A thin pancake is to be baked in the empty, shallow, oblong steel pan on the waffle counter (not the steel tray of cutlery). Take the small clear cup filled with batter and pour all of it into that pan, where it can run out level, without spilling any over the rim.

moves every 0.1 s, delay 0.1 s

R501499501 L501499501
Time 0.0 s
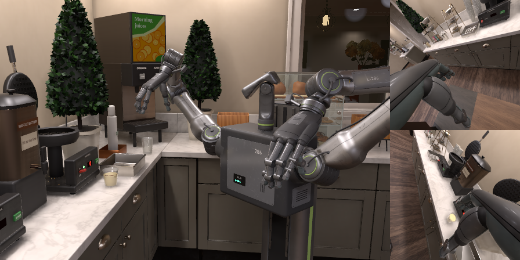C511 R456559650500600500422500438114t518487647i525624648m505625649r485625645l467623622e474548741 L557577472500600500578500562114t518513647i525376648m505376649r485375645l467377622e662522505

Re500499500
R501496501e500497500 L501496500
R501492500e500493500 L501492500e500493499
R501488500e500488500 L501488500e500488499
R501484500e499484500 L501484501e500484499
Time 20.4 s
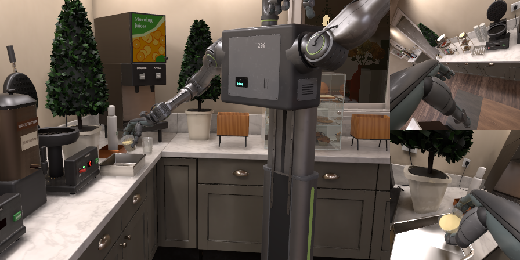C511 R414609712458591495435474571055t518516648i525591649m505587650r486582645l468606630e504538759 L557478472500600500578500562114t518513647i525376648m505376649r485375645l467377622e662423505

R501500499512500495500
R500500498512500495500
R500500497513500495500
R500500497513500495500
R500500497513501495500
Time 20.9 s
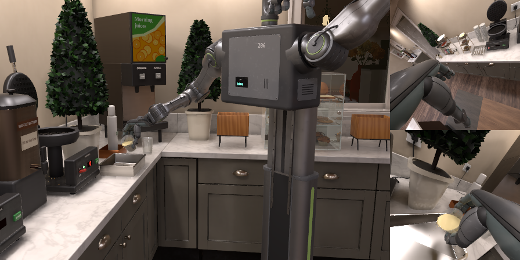C511 R414609712465593510433467566055t518516648i525591649m505587650r486582645l468606630e503548755 L557478472500600500578500562114t518513647i525376648m505376649r485375645l467377622e662423505

R500501497512501495500
R500501496512500495500
R500501496512500495500
R500501497513500495500
R500501496513500495500
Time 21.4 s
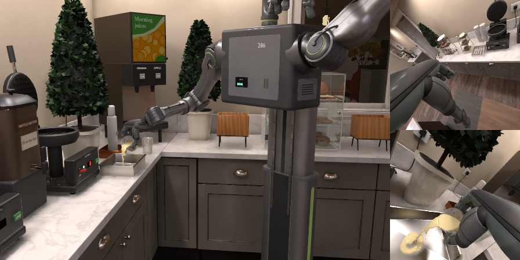C511 R413610712472592528430460559055t518516648i525591649m505587650r486582645l468606630e502559747 L557478472500600500578500562114t518513647i525376648m505376649r485375645l467377622e662423505

R500502496513500495500
R500502496513500496500
R500502496513500496500
R500502496512500495500
R499501496512500495500
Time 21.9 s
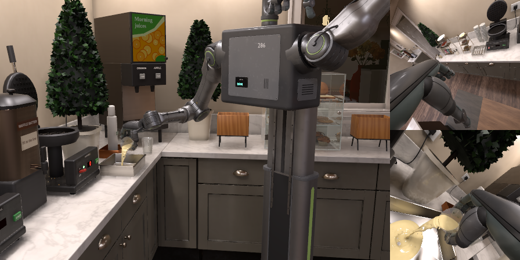C511 R413611711478586545427455551055t518516648i525591649m505587650r486582645l468606630e502571738 L557478472500600500578500562114t518513647i525376648m505376649r485375645l467377622e662423505

R499502496512500495500
R499502495513500495500
R499502495513500495500
R499502495513500495500
R499502495513500495500
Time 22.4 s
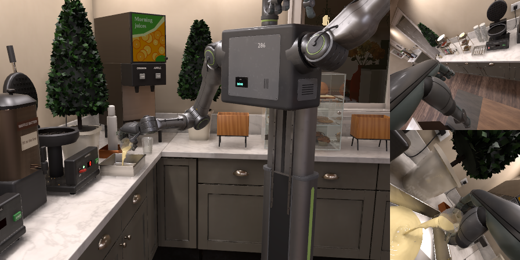C511 R413612709484579560424452543055t518516648i525591649m505587650r486582645l468606630e502580728 L557478472500600500578500562114t518513647i525376648m505376649r485375645l467377622e662423505

R499502495513500495500
R499502495514500495500
R499502494515500494500
R498502493516500494500
R498502493517500493500
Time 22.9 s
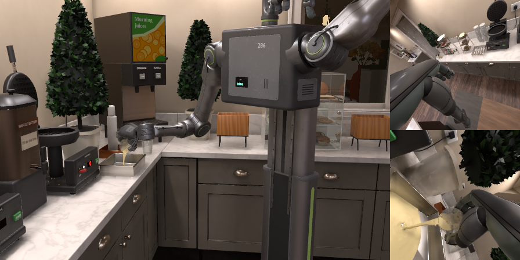C511 R412612708490566574420450533055t518516648i525591649m505587650r486582645l468606630e503587718 L557478472500600500578500562114t518513647i525376648m505376649r485375645l467377622e662423505

R498502493518500493500
R498501492519500493500
R498501492520500492500
R498501492520500492500
R498501493519499493500
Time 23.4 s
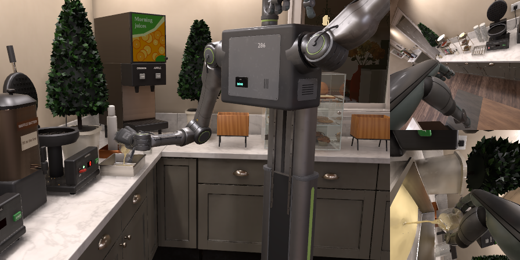C511 R411612705496545589415452520055t518516648i525591649m505587650r486582645l468606630e503594706 L557478472500600500578500562114t518513647i525376648m505376649r485375645l467377622e662423505

R498501494515499494500
R499501496511500496500
hold
hold
hold
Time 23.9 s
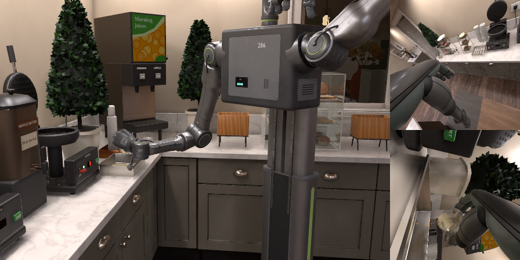C511 R410612703498528596412455512055t518516648i525591649m505587650r486582645l468606630e504597699 L557478472500600500578500562114t518513647i525376648m505376649r485375645l467377622e662423505

hold
hold
hold
hold
hold
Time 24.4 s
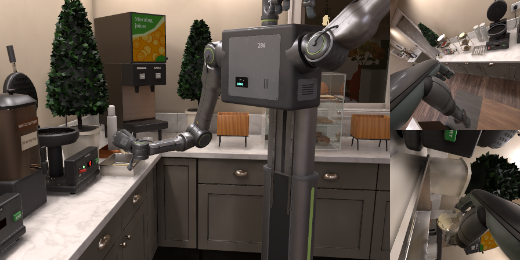C511 R410612703498528596412455512055t518516648i525591649m505587650r486582645l468606630e504597699 L557478472500600500578500562114t518513647i525376648m505376649r485375645l467377622e662423504

hold
R501499502
hold
hold
R500500501
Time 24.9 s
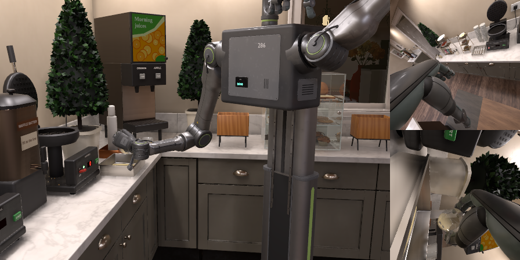C511 R410612704498528596412455512055t518516648i525591649m505587650r486582645l468606630e504597699 L557478472500600500578500562114t518513647i525376648m505376649r485375645l467377622e662423505

hold
hold
hold
R501499501
hold
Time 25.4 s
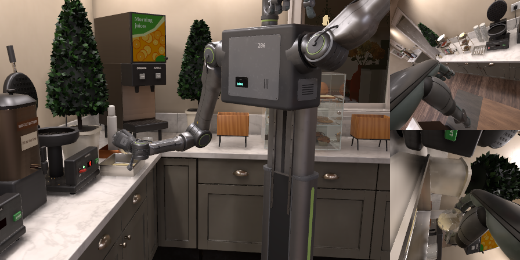C511 R410612704498528596412455512055t518516648i525591649m505587650r486582645l468606630e504597699 L557478472500600500578500562114t518513647i525376648m505376649r485375645l467377622e662423505

hold
hold
hold
hold
hold
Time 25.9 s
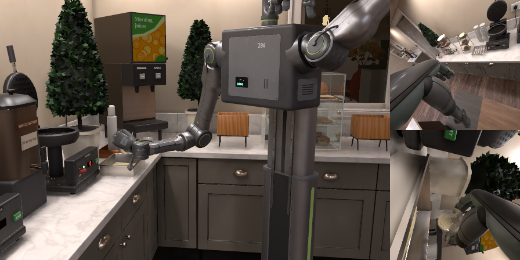C511 R410612704498528596412455512055t518516648i525591649m505587650r486582645l468606630e504597699 L557478472500600500578500562114t518513647i525376648m505376649r485375645l467377622e662423505

hold
hold
hold
hold
hold
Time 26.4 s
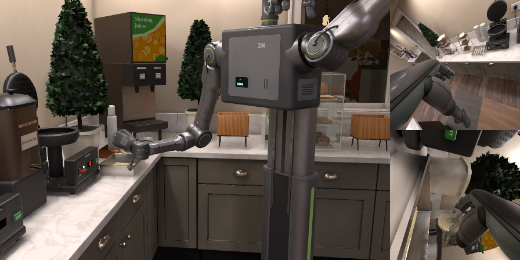C511 R410612704498528596412455512055t518516648i525591649m505587650r486582645l468606630e504597699 L557478472500600500578500562114t518513647i525376648m505376649r485375645l467377622e662423505

hold
hold
hold
hold
hold
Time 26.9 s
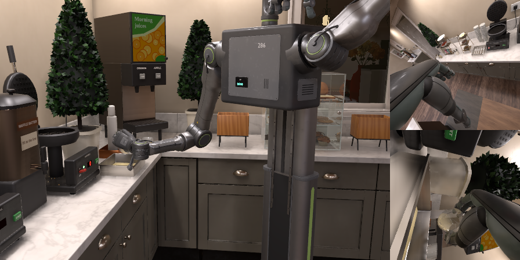C511 R410612704498528596412455512055t518516648i525591649m505587650r486582645l468606630e504597699 L557478472500600500578500562114t518513647i525376648m505376649r485375645l467377622e662423505

hold
hold
hold
hold
hold
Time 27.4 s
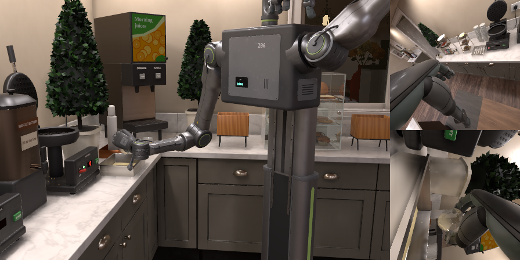C511 R410612704498528596412455512055t518516648i525591649m505587650r486582645l468606630e504597699 L557478472500600500578500562114t518513647i525376648m505376649r485375645l467377622e662423505

hold
hold
hold
hold
hold
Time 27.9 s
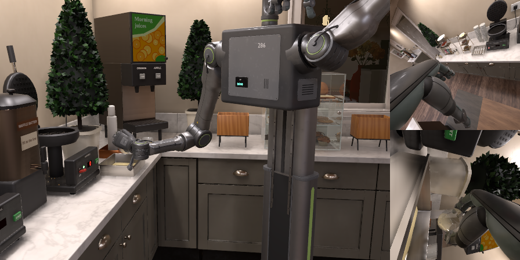C511 R410612704498528596412455512055t518516648i525591649m505587650r486582645l468606630e504597699 L557478472500600500578500562114t518513647i525376648m505376649r485375645l467377622e662423505

hold
hold
hold
hold
hold
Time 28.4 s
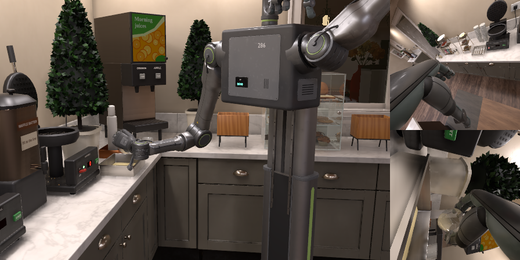C511 R410612704498528596412455512055t518516648i525591649m505587650r486582645l468606630e504597699 L557478472500600500578500562114t518513647i525376648m505376649r485375645l467377622e662423505

hold
hold
R501499502496499501500
R502499504492499503500
R503498506486499505500
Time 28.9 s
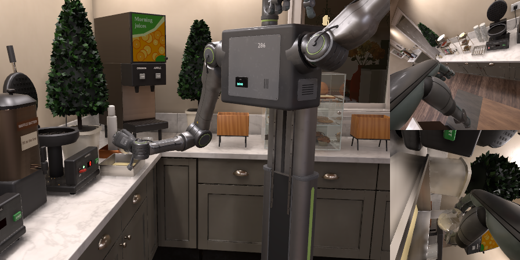C511 R410612704498529596412455512055t518516648i525591649m505587650r486582645l468606630e504597699 L557478472500600500578500562114t518513647i525376648m505376649r485375645l467377622e662423505

R504497509482500507500
R505497510479500509500
R505497510477500509500
R505497510476500509500
R504496510476500509500
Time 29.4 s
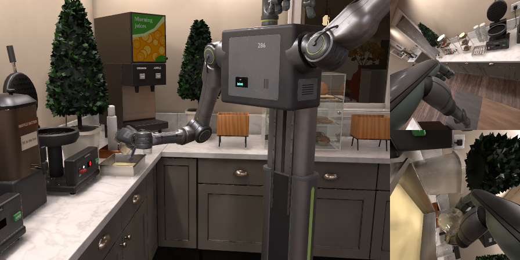C511 R412612707493554584417450525055t518516648i525591649m505587650r486582645l468606630e504593709 L557478472500600500578500562114t518513647i525376648m505376649r485375645l467377622e662423504

R504496510477500509500
R505495510477500509500
R505495510477500509500
R505494509477500509500
R504494509477500509500
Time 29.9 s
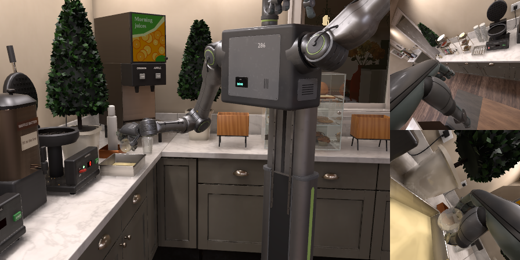C511 R413612710484577562423451541055t518516648i525591649m505587650r486582645l468606630e503583725 L557478472500600500578500562114t518513647i525376648m505376649r485375645l467377622e662423505

R504494508476501509500
R504494507476501509500
R504493504477502509500
R503492498477503510500
R502491491477505510500
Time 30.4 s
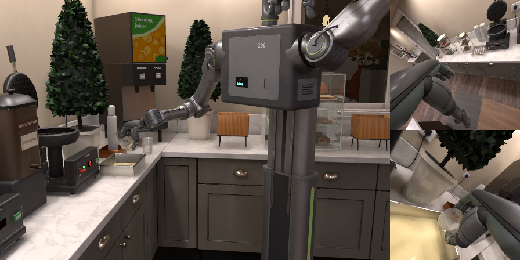C511 R413610711473590534430458557055t518516648i525591649m505587650r486582645l468606630e502566742 L557478472500600500578500562114t518513647i525376648m505376649r485375645l467377622e662423505

R501491483478507510500
R500491476479508510500
R499492469480510510500
R498493463481511510500
R498495457481513511500
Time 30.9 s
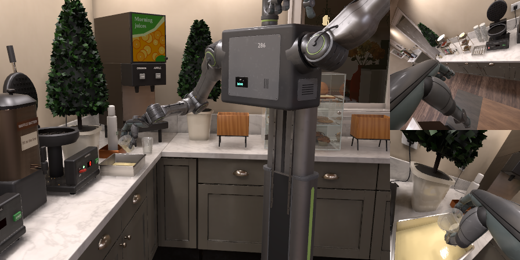C511 R413608703463592511441467574055t518516648i525591649m505587650r486582645l468606630e501561745 L557478472500600500578500562114t518513647i525376648m505376649r485375645l467377622e662423505

R498497453482514511500
R497499450483514512500
R497501448484514512500
R497504448485514513500
R497507448485515514500
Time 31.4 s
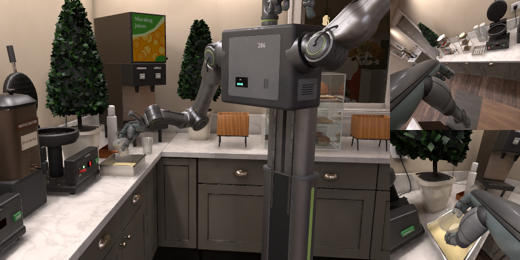C511 R411606683450586497461481590055t518516648i525591649m505587650r486582645l468606630e501581727 L557478472500600500578500562114t518513647i525376648m505376649r485375645l467377622e662423505

R498510449486515515500
R498514450486515515500
R497518450487515515500
R497522450489516514500
R496528449493518510500
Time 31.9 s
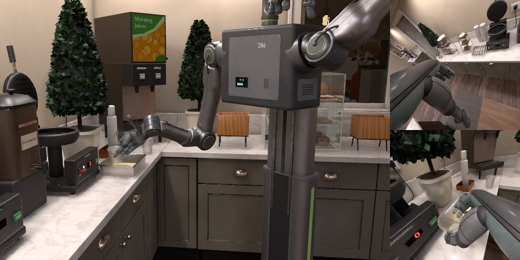C511 R408611660431572493486496599055t518516648i525591649m505587650r486582645l468606630e508600695 L557478471500600500578500562114t518513647i525376648m505376649r485375645l467377622e662423505

R496532450497520505500
R497530459499517502500
R498523472500513500500
R500514486
hold
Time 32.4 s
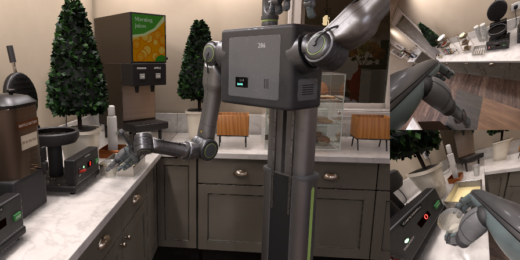C511 R407622643426567508509499600055t518516648i525591649m505587650r486582645l468606630e509605664 L557478471500600500578500562114t518513647i525376648m505376649r485375645l467377622e662423505

R501502500499501500500
hold
hold
hold
hold
